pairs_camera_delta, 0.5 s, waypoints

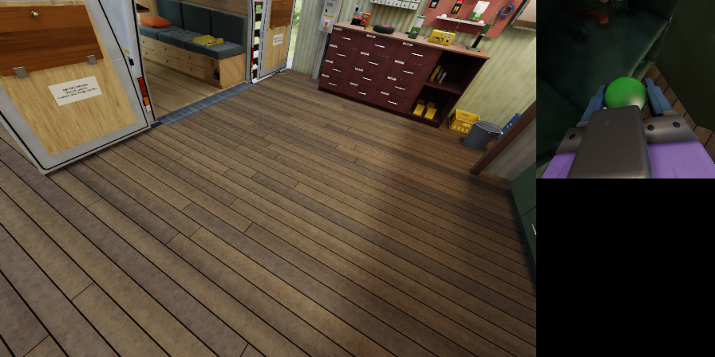R -2822 1409 -1024, -76 55 33, -19 -68 70, 66. Base. Camera 1336, 10 -73 -68

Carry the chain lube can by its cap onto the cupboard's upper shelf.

position x=-22 y=+33 z=-15 rotation rx=+1.1 ry=-8.0 rz=-7.1 grip=-5
